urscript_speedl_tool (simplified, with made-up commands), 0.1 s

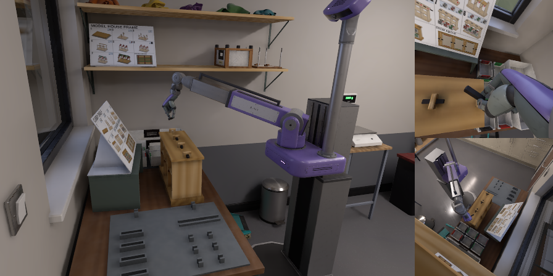R -201 402 1618, 32 92 -22, -91 36 21, 0, tips 15 42 121, 16 63 122, 7 32 71, -8 29 64, -17 31 56. Base. Camera 757, 1 31 95, 100 -3 0

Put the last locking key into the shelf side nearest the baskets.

speedl(in_tool([0.007, -0.003, 0.000, 0.00, 0.00, 0.00]), a=5)
rq_move(255)
set_thumb([0.000, 0.000, 0.000])
set_index([0.000, 0.000, 0.000])
set_middle([0.000, 0.000, 0.000])
set_ring([0.000, 0.000, 0.000])
set_little([0.000, 0.000, 0.000])
set_base([-0.015, -0.074, 0.00])
